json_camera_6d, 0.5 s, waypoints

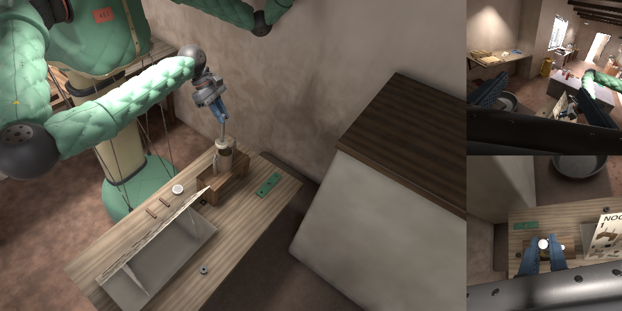R -34 -126 982, 44 79 44, -55 62 -56, 15. L 279 -630 858, -22 78 -59, -97 -20 10, 110. Camera 1084, 6 -65 -76
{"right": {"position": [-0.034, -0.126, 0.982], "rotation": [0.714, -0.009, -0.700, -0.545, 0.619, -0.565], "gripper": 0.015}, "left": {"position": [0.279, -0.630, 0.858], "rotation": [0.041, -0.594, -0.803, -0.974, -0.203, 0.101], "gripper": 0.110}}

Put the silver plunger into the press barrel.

{"right": {"position": [-0.036, -0.122, 1.029], "rotation": [0.755, -0.060, -0.654, -0.463, 0.657, -0.595], "gripper": 0.001}, "left": {"position": [0.279, -0.630, 0.858], "rotation": [0.039, -0.594, -0.804, -0.974, -0.202, 0.102], "gripper": 0.110}}
